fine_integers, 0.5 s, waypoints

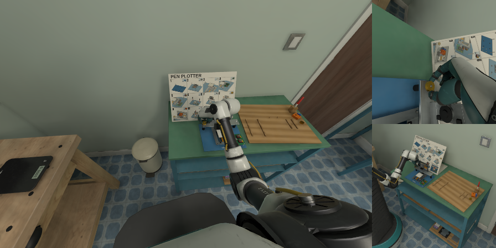R 541 -266 78, 20 -16 -97, 65 76 1, 7, tips 9 33 125, 20 64 127, 6 45 74, -10 41 66, -21 40 60. Base. Head -15 48. Camera 83 -24 655, 62 -17 -76, -26 -97 1
54058,-26566,7776,10018,27194,-1215,664,872,3281,12461,1977,6414,12653,641,4475,7433,-995,4101,6647,-2126,3981,6040,0,0,0,-2604,8370

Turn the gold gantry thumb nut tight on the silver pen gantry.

53998,-26544,7777,10025,27194,-1220,1505,1652,2579,12474,1401,6913,12625,640,4474,7422,-996,4101,6647,-2105,3983,6055,0,5,-2,-2601,8370
